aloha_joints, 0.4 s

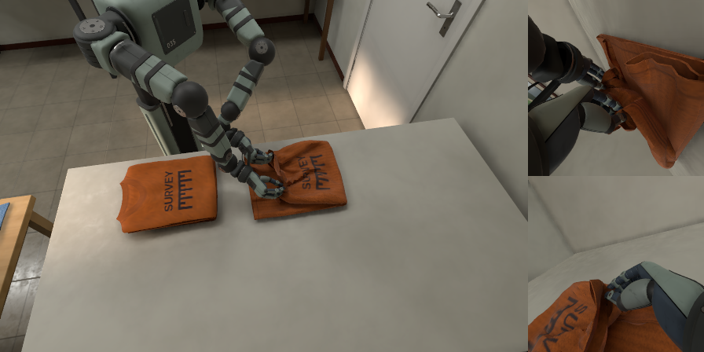R joints 84 -3 6 81 -5 70 65, 596 -108 854, 67 66 -35, 70 -71 -1, 1, tips 13 34 103, 17 48 105, 2 47 105, -11 44 103. L joints 64 -4 60 81 21 91 -111, 487 -28 851, 64 64 -43, -71 71 1, 0, tips 15 -38 102, 18 -51 106, 1 -47 105, -11 -42 102. Torso joints 824. Base. Camera 843 -541 1701, -32 43 -84, 82 57 -2
[1.115, -0.073, 1.040, 1.406, 0.368, 1.595, -1.940, 0.00, 0.015, -0.038, 0.102, 0.018, -0.051, 0.106, 0.001, -0.047, 0.105, -0.011, -0.042, 0.102, 1.465, -0.044, 0.106, 1.405, -0.092, 1.220, 1.142, 0.01, 0.013, 0.034, 0.103, 0.017, 0.048, 0.105, 0.002, 0.047, 0.105, -0.011, 0.044, 0.103, 0.824, 0.000, 0.000, 0.000]

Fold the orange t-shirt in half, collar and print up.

[1.075, -0.128, 1.008, 1.339, 0.353, 1.596, -1.926, 0.00, 0.019, -0.069, 0.081, 0.016, -0.024, 0.093, 0.004, -0.036, 0.099, -0.011, -0.042, 0.102, 1.420, -0.047, 0.065, 1.384, -0.121, 1.245, 1.153, 0.00, 0.019, 0.069, 0.080, 0.016, 0.024, 0.092, 0.004, 0.037, 0.099, -0.011, 0.042, 0.102, 0.824, 0.000, 0.000, 0.000]
